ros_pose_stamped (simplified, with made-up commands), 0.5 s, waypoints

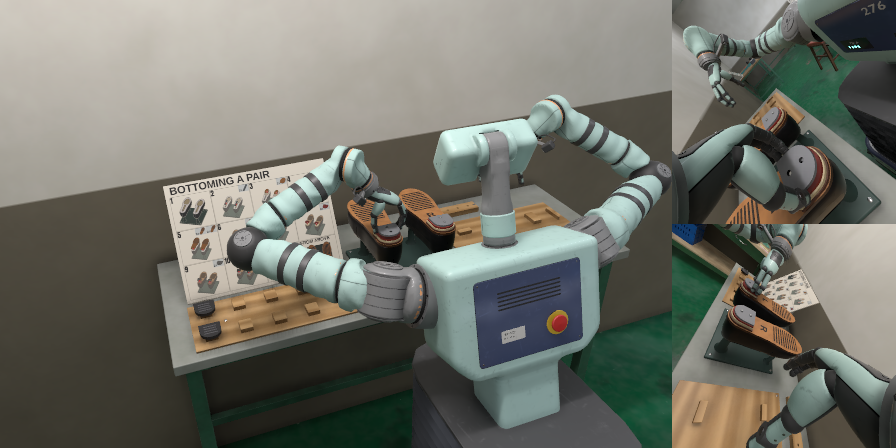R 437 -225 227, 0 0 -100, 57 82 0, 81, tips 12 -10 103, 18 88 104, 3 89 105. L 407 102 180, 0 0 -100, 0 100 0, 47, tips 13 -9 105, 18 -68 105, 3 -68 105. Base. Camera -710 601 913, 82 -27 -51, -33 -94 -4
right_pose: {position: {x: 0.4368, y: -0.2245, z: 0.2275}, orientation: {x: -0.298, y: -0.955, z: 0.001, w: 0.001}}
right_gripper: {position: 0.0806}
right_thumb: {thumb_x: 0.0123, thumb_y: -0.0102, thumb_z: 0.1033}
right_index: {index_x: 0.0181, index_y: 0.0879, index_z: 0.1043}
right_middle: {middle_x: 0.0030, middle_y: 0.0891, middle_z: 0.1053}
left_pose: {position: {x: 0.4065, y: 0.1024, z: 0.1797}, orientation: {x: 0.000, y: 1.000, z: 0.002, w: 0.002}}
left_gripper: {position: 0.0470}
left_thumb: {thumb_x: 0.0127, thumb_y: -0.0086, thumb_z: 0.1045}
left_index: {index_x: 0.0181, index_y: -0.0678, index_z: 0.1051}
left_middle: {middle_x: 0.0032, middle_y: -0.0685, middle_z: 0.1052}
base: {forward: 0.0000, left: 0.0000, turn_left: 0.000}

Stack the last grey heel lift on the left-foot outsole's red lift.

right_pose: {position: {x: 0.4368, y: -0.2248, z: 0.2274}, orientation: {x: -0.298, y: -0.955, z: 0.001, w: 0.000}}
right_thumb: {thumb_x: 0.0123, thumb_y: -0.0101, thumb_z: 0.1033}
left_pose: {position: {x: 0.4064, y: 0.1020, z: 0.1757}, orientation: {x: 0.000, y: 1.000, z: 0.002, w: 0.002}}
left_gripper: {position: 0.0325}
left_thumb: {thumb_x: 0.0132, thumb_y: -0.0165, thumb_z: 0.1040}
left_index: {index_x: 0.0176, index_y: -0.0633, index_z: 0.1051}
left_middle: {middle_x: 0.0032, middle_y: -0.0659, middle_z: 0.1052}
base: {forward: 0.0000, left: 0.0001, turn_left: 0.000}
